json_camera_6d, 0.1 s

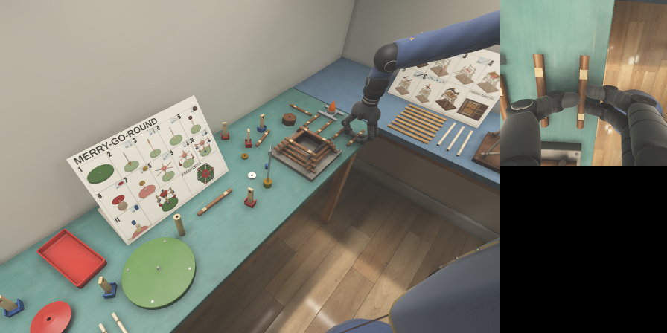R 447 -119 1190, -2 69 72, 73 51 -47, 7, tips 0 -17 159, 15 12 160, -15 11 161. Base. Camera 783, 1 -69 -72
{"arm": {"position": [0.447, -0.119, 1.190], "rotation": [0.688, -0.518, 0.508, 0.725, 0.506, -0.467], "gripper": 0.007, "thumb": [0.000, -0.017, 0.159], "index": [0.015, 0.012, 0.160], "middle": [-0.015, 0.011, 0.161]}, "base": [0.000, 0.000, 0.000]}

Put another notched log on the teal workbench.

{"arm": {"position": [0.447, -0.119, 1.190], "rotation": [0.688, -0.517, 0.509, 0.725, 0.506, -0.467], "gripper": 0.009, "thumb": [0.000, -0.019, 0.159], "index": [0.015, 0.014, 0.160], "middle": [-0.015, 0.013, 0.161]}, "base": [0.000, 0.000, 0.000]}
